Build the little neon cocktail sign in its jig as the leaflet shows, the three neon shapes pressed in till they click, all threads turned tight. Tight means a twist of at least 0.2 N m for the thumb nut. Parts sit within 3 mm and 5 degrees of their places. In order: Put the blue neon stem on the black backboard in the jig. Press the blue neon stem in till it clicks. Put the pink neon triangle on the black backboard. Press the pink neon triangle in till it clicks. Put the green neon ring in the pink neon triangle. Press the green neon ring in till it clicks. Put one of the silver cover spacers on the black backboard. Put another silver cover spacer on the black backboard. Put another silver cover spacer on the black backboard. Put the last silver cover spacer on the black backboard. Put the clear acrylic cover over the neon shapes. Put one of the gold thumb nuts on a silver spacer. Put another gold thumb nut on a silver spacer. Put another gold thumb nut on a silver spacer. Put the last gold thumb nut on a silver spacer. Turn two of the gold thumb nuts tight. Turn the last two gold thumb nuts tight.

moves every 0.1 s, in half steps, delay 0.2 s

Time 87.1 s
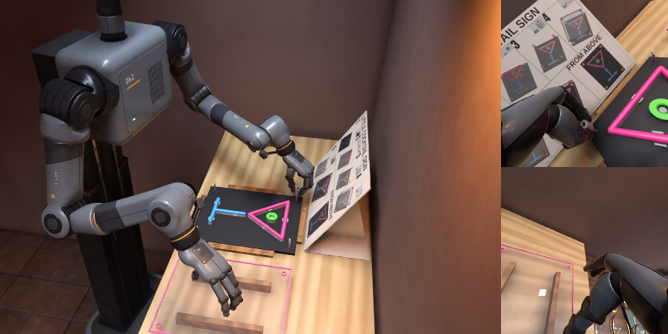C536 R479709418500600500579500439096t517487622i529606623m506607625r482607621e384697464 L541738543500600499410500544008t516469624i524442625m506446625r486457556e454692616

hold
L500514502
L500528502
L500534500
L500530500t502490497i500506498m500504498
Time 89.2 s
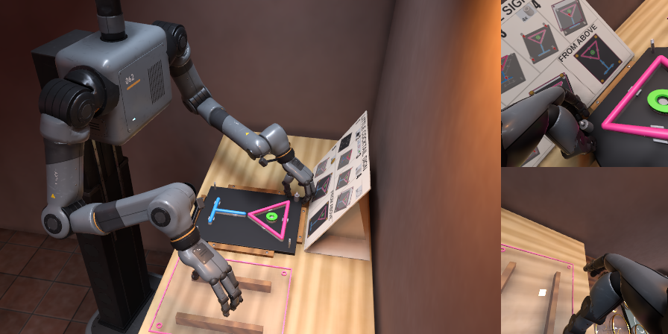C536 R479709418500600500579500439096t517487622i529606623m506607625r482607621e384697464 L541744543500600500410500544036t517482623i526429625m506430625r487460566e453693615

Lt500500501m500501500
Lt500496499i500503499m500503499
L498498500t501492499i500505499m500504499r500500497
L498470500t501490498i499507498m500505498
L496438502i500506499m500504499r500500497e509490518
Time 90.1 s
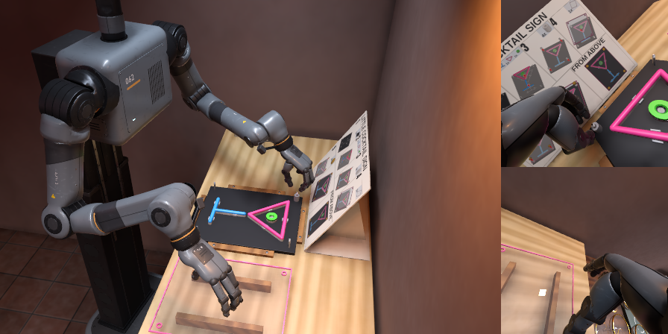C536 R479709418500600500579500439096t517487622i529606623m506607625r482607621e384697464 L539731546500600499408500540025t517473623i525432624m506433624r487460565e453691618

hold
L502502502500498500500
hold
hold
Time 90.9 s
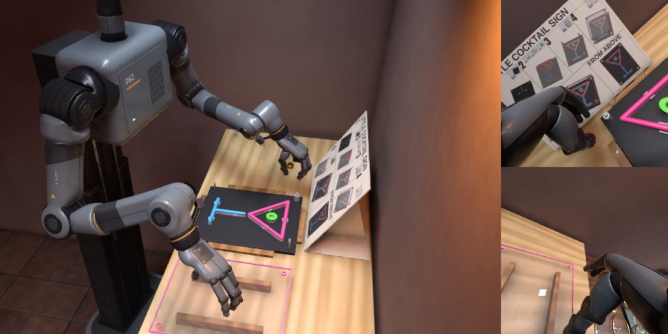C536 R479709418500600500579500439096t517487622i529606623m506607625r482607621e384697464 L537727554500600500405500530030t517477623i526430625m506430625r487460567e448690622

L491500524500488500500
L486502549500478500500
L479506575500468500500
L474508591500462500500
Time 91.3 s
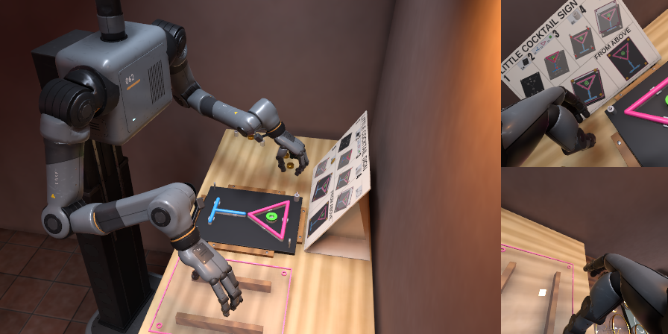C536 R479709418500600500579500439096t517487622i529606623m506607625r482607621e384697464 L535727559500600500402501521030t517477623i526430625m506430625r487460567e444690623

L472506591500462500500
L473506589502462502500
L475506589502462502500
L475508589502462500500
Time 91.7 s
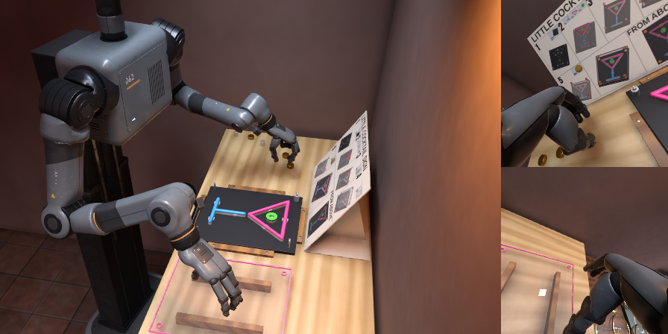C536 R479709418500600500579500439096t517487622i529606623m506607625r482607621e384697464 L529729581500600499401500490030t517477623i526430625m506430625r487460567e427689626

L473508589502462500500e452488500
L473506587500460500500e458490498
L475506587500460500500
L475508587502462502500
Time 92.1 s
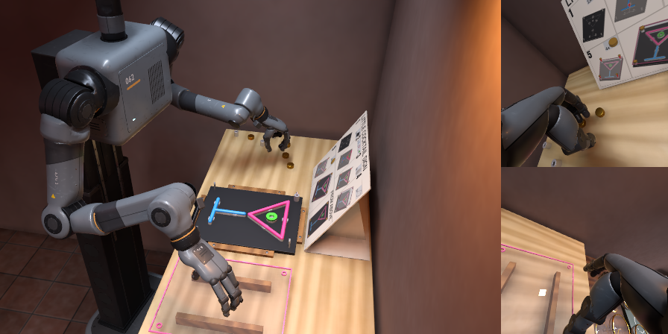C536 R479709418500600500579500439096t517487622i529606623m506607625r482607621e384697464 L524730598500600500406500466030t517477623i526430625m506430625r487460567e419687626

L475508587502462502500
L475506585502462500500
L475506583502464500500
L479506571502470500500
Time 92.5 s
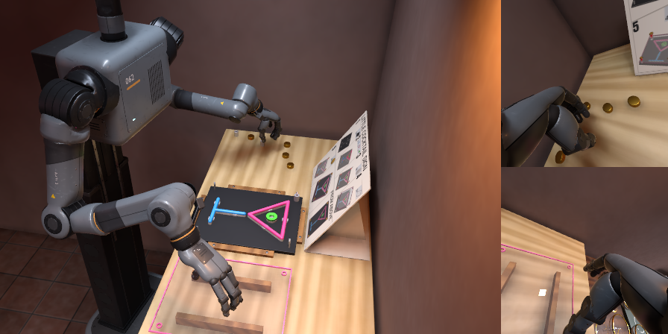C536 R479709418500600500579500439096t517487622i529606623m506607625r482607621e384697464 L519732617500600499420500440030t517477623i526430625m506430625r487460567e411686624

L484504553500476500500e494498498
L493502528500486500500
hold
hold
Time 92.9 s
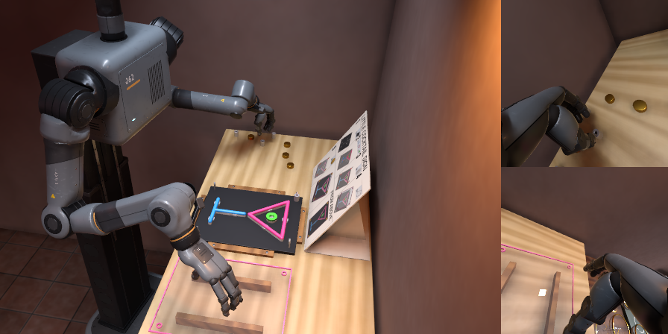C536 R479709418500600500579500439096t517487622i529606623m506607625r482607621e384697464 L515733631500600499434500425030t517477623i526430625m506430625r487460567e408685622

hold
hold
hold
L496524496
L492548492
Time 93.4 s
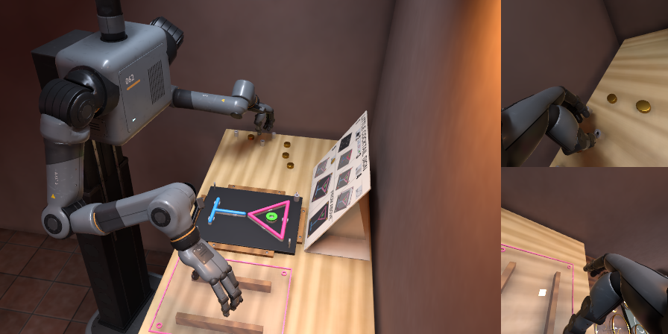C536 R479709418500600500579500439096t517487622i529606623m506607625r482607621e384697464 L515733631500600500435500424030t517477623i526430625m506430625r487460567e408685622

L492556492
L496552494
L500542498
L500530500
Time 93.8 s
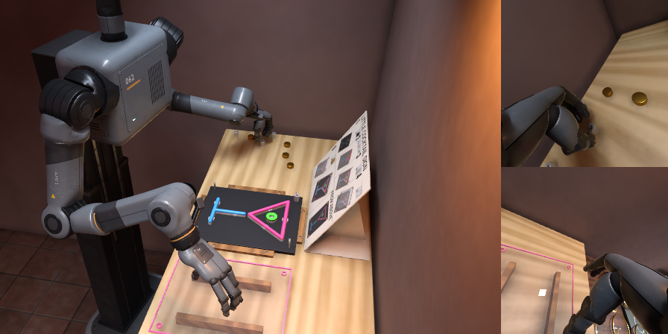C536 R479709418500600500579500439096t517487622i529606623m506607625r482607621e384697464 L513741629500600500435500424030t517477623i526430625m506430625r487460567e407686620

L500516500
hold
Li500499500
hold
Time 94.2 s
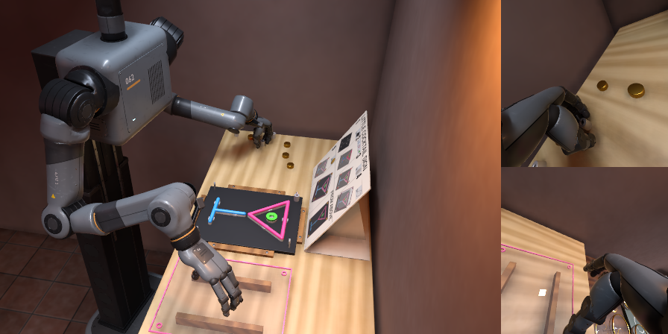C536 R479709418500600500579500439096t517487622i529606623m506607625r482607621e384697464 L514747629500600500434500424030t517477623i526431625m506430625r487460567e407687618

Lt500497500i500503500m500503500
Lt500495500i500505500m500505500
Lm500505500
Lt500496500i499506500m500505500
Lt500496500i499506500m500505500
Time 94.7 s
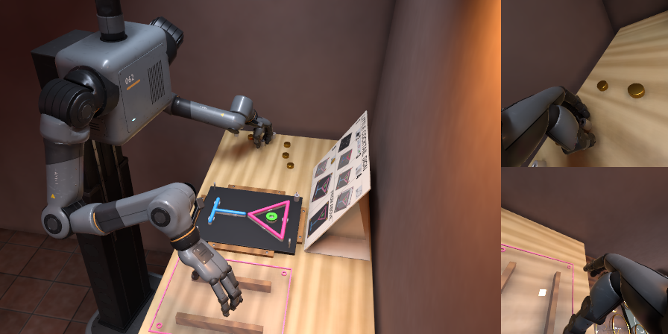C536 R479709418500600500579500439096t517487622i529606623m506607625r482607621e384697464 L514747629501600500435501424024t517474623i525432625m506434625r487460567e407687618

Li499506500m500505500
Lt500496500i499508499m500505500
Lt500496500i499508499m500505500
Lt500496500i499507499m500505500
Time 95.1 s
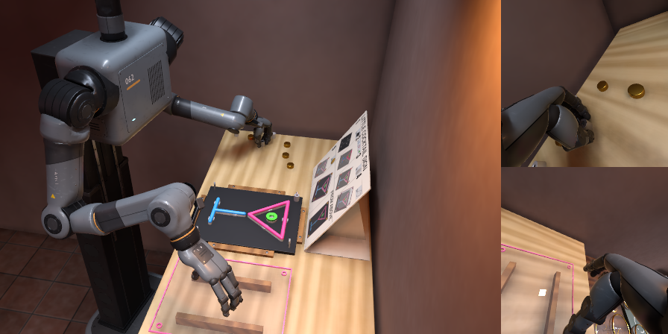C536 R479709418500600500579500439096t517487622i529606623m506607625r482607621e384697464 L514747629501600500435501424016t517470623i525436625m506439625r487460567e407687618

Lt500498499i500502499m500501499
Lt501494498i500503498m500502498r500499498
Lt501489497i500505498m500503498r500500497
L498498500m500504498
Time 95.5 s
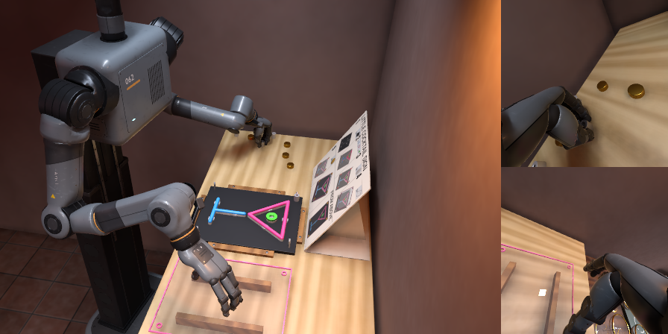C536 R479709418500600500579500439096t517487622i529606623m506607625r482607621e384697464 L514747629501600500435500424011t517469624i525440625m506442625r487460567e407687618

L498474500r500500497e498492512
L500444500i499507498m500505498r500500497
L498426498r500500497
L494426490
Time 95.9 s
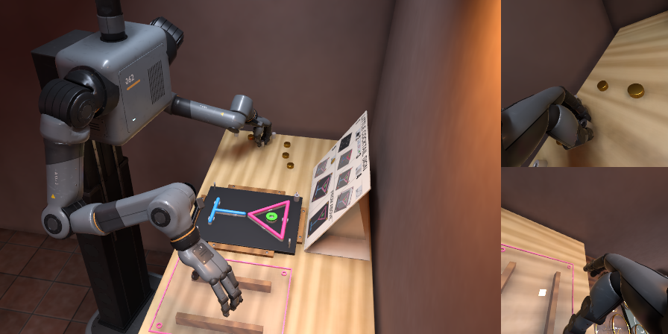C536 R479709418500600500579500439096t517487622i529606623m506607625r482607621e384697464 L513745629500600500435500424009t517467623i525440625m506442624r487460564e407687619

L481438467m500504498r500500497
L466458441500502502500e474492489
L453478422e465490481
L444496410500502500500m500503499r500499498e459490474
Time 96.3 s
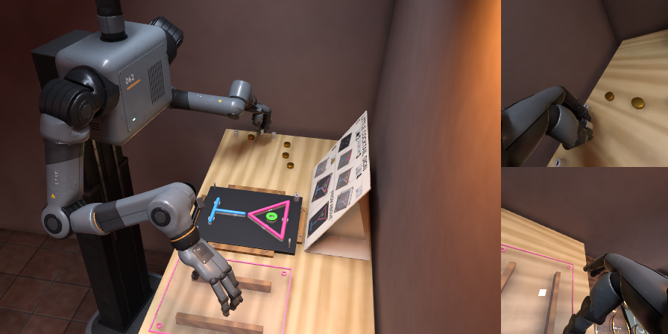C536 R479709418500600500579500439096t517487622i529606623m506607625r482607621e384697464 L510729624500600500434500424009t517467623i525440625m506443624r487460560e403684619

L442504402500504500500e459490470
L442504402500506500500e461486473
L444504402500510500500r500499499e470480495
L446504404498516500500e476478507
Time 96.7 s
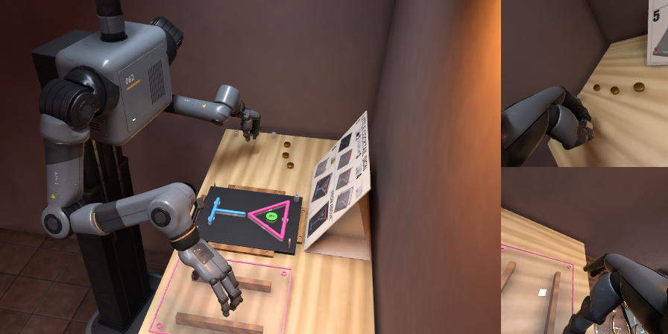C536 R479709418500600500579500439096t517487622i529606623m506607625r482607621e384697464 L500728608500600500433500426009t516467623i525440625m506443624r487459558e396683615

L444506404498524502500e487478523
L444506402498530502500e493480526
L444506402498534500500e495482520
L446506404498536500500e497488514
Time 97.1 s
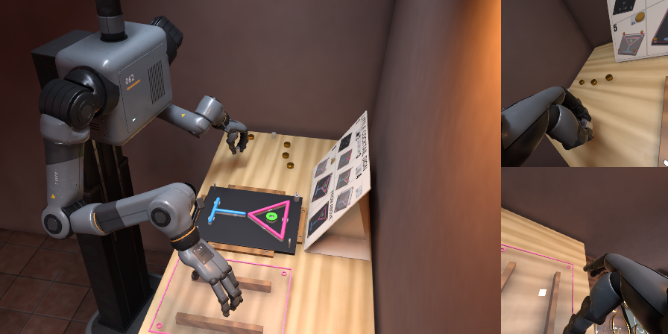C536 R479709418500600500579500439096t517487622i529606623m506607625r482607621e384697464 L488729587501600500425501434009t516467623i525440625m506443624r487458557e391678615

L448506408498536502500e502496510
L453508416500534502500e506502506
L465516435500526500500e508504504
L476524459498516500500e508506502
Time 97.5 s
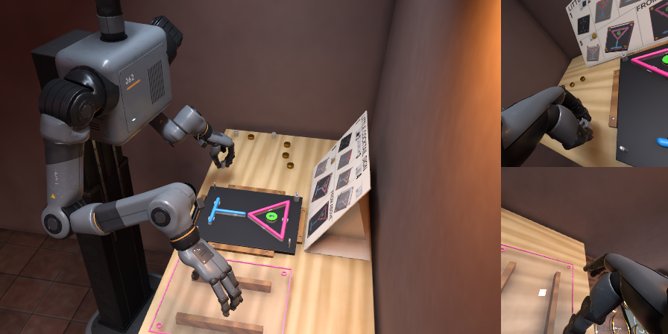C536 R479709418500600500579500439096t517487622i529606623m506607625r482607621e384697464 L476730566500600500411500455009t516467623i525440625m506443624r487458557e390676619

L489518480498508502500e504504502
hold
L500502500
hold
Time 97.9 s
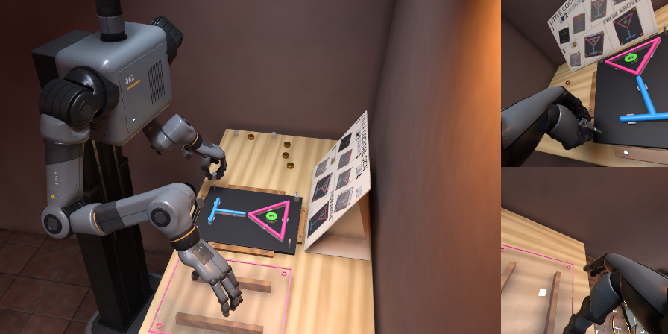C536 R479710418500600500579500439096t517487622i529606623m506607625r482607621e384697464 L471733556500600500406500467009t516467623i525440625m506443624r487458557e392677619

hold
hold
L500508498
L500518498
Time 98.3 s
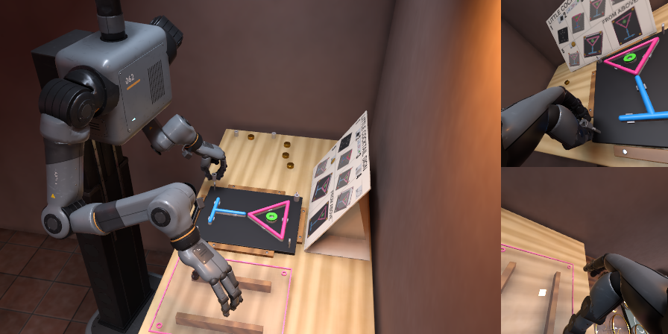C536 R479709418500600500579500439096t517487622i529606623m506607625r482607621e384697464 L471733556500600500405500467009t516467623i525440625m506443624r487458557e392677619

L500522498
L500522500
hold
L500504500
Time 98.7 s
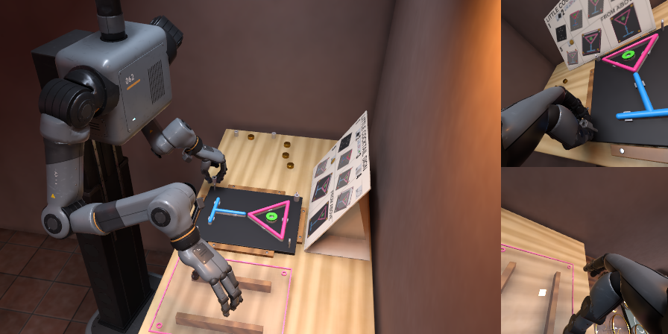C536 R479709418500600500579500439096t517487622i529606623m506607625r482607621e384697464 L471737556500600500405500467009t516467623i525440625m506443624r487458557e392678618

hold
Lt502490497r500499500
L500502500
L500514500
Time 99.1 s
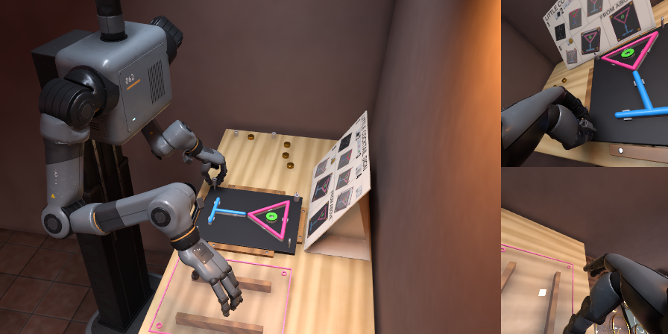C536 R479709418500600500579500439096t517487622i529606623m506607625r482607621e384697464 L471738556500600500405500467009t516467623i525440625m506443624r487458557e393678618

L500528500
L500532500
L500528502t501493498i500505499m500503499
L500516500t500498500i500502500m500501500
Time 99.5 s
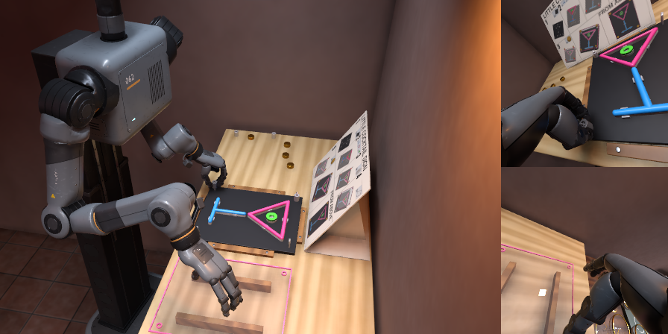C536 R479709418500600500579500439096t517487622i529606623m506607625r482607621e384697464 L471742556500600500405500467009t517467623i525440625m506442624r486457557e393678618

Lt500501500i500499500m500499500
L498506500t500501500i500498500m500498500
Lt500501500i500497500m500498500
Lt500502500i500496500m500497500
Lt500506500i501492500m500492500r500501501
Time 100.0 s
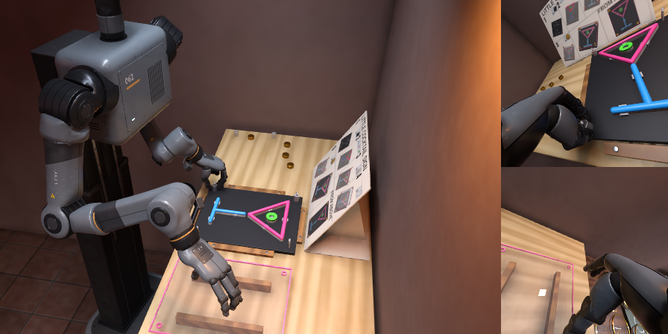C536 R478709418500600500579500439096t517487622i529606623m506607625r482607621e384697464 L471745556500600500406500467012t517469624i525440625m506441625r486457557e394679618

Lt501511500i501488500m500489500r500501505
Lt501513500i501488500r500503507
Lt500512500i501489500m500493500r500502507
Lt500504500m500495500r500501505
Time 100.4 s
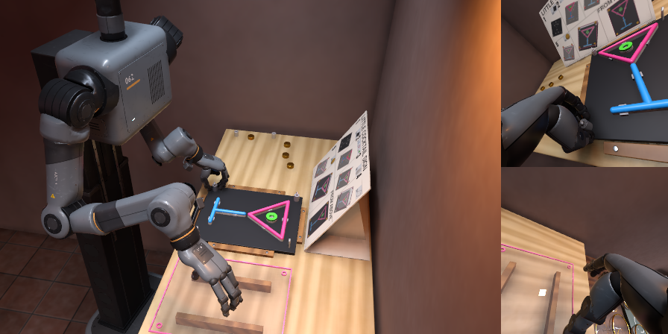C536 R479709418500600500579500439096t517487622i529606623m506607625r482607621e384697464 L471745556500600500406500467024t517474623i525433624m506433624r487458560e394679618

L500504500500500500500t500497501m500495501
Lt500495500i500496501r500500502
Lt500496500
Li500498502m500498501
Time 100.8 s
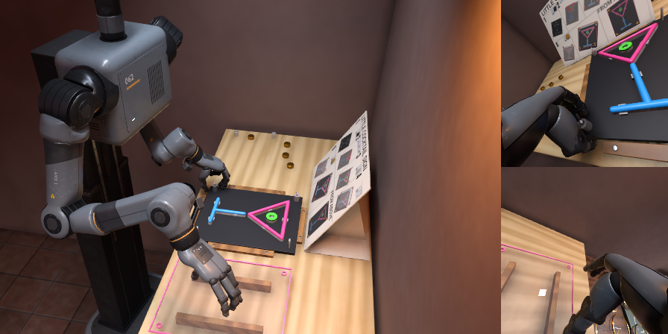C536 R478709418500600500579500439096t517487622i529606623m506607625r482607621e384697464 L471745556501600500405500467035t517480624i526427624m506429624r487460566e394679618

Li500499501
Li500500501m500499501
Lm500500501
Li500500501m500501501
L498504498i500500501
L496506496
L496506496i500501500m500501500
hold
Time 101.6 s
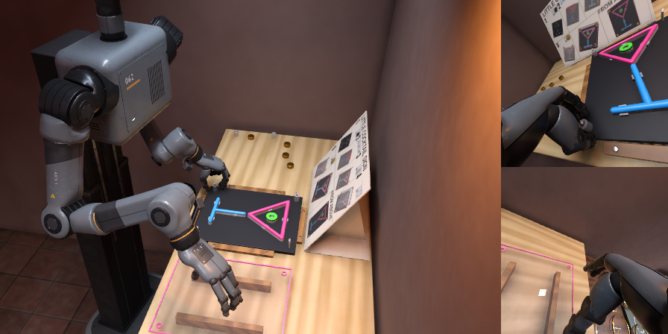C536 R479709418500600500579500439096t517487622i529606623m506607625r482607621e384697464 L471744556501600500406501467032t517477623i526428625m506428625r487460567e394679618

Lm500502499
Li500502499
L496502498i500503499
L498478498
L500448500i500503500
L510424504i500501500e494494502
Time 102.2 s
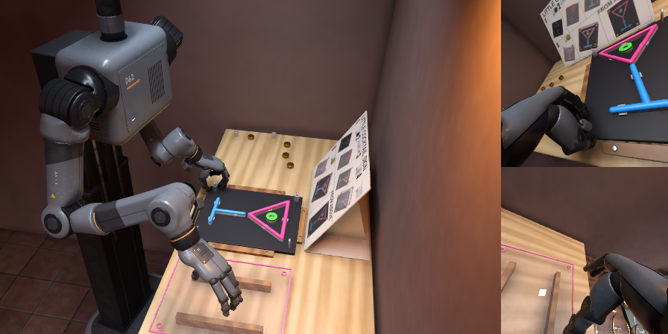C536 R479709418500600500579500439096t517487622i529606623m506607625r482607621e384697464 L470745556501600500406501467031t517477623i526428625m506430624r487460567e393679618

L522420505i500499500e502504496
L550438510500496500500i500499500e515522481
L577464517500494500500e533538471
L593484520500494500500e547546466
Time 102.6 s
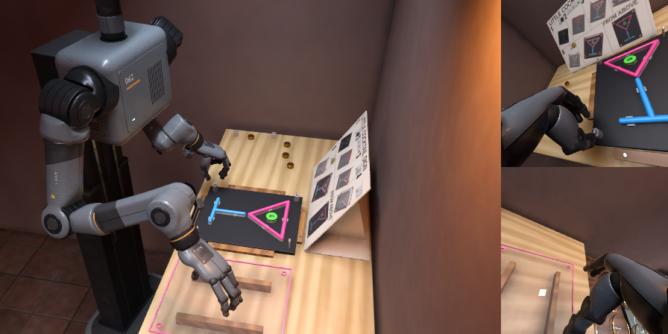C536 R478709418500600500579500439096t517487622i529606623m506607625r482607621e384697464 L472731556500600500405500467030t517477623i526431625m506430624r487460567e392678618

L595494520500494500500e555548466
L593498520500494500500e559544468
L585498519500494500500e563538476
L571496515e562528492
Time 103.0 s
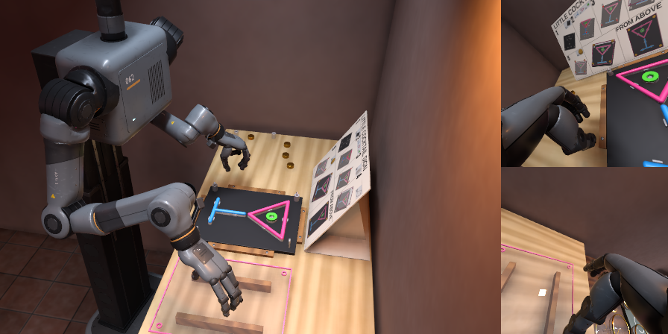C536 R479709418500600500579500439096t517487622i529606623m506607625r482607621e384697464 L493726560500600499407500462030t517477623i526430625m506430624r487460567e404689609

L553496512502496498500e550518498
L528498509
hold
L500500500500500500500
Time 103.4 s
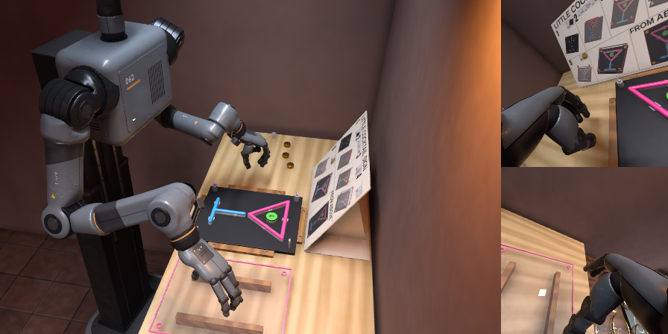C536 R479709418500600500579500439096t517487622i529606623m506607625r482607621e384697464 L506725563500600500408500460030t517477623i526430625m506430624r487460567e413693608

hold
hold
hold
L502502510500498500500
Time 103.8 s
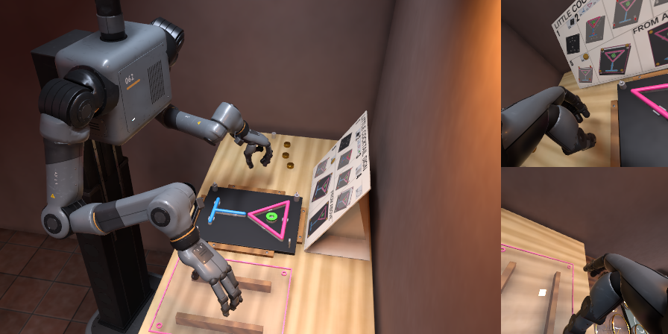C536 R478709418500600500579500439096t517487622i529606623m506607625r482607621e384697464 L507725564500600500409500459030t517477623i526430625m506430624r487460567e415694608

L511510534502494502500
L525518567502486504500e505496516
L536522601502480504500e507494524
L543522628502476502500e505492530
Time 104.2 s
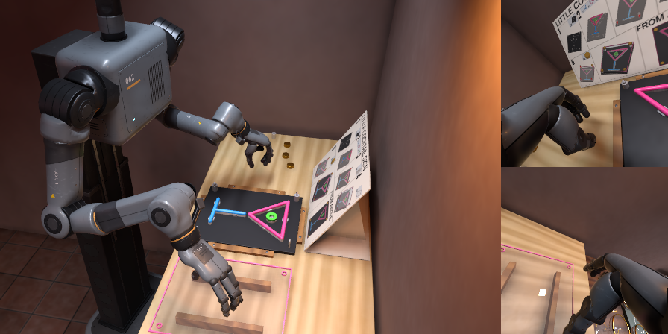C536 R479709418500600500579500439096t517487622i529606623m506607625r482607621e384697464 L509727568499600501410499456030t517477623i526430625m506430624r487460567e415693609

L542514648502472502500e507490532
L536504659502468500500e507488532
L530494655502468498500e505488532
L523486637500472496500e505488528
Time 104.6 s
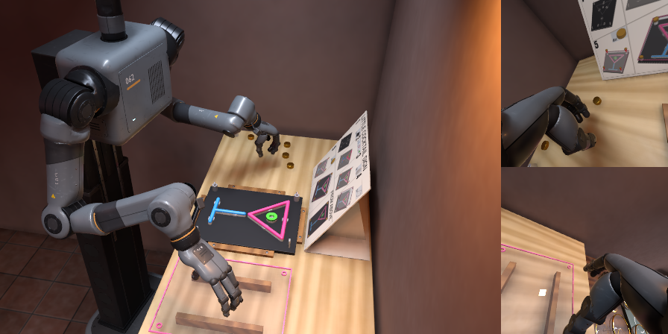C536 R479709418500600500579500439096t517487622i529606623m506607625r482607621e384697464 L517730593496600501418498442030t517477623i526430625m506430624r487460567e416692614

L514484612500478494500e503490522
L509486576500484494500e501492516
L503490538e500496508
L500496512
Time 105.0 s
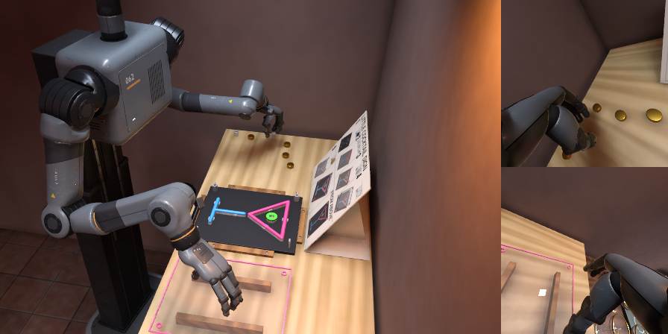C536 R479709418500600500579500439096t517487622i529606623m506607625r482607621e384697464 L523728624499600500433499426030t517477623i526430625m506430624r487460567e417689621

hold
L500500498
hold
hold
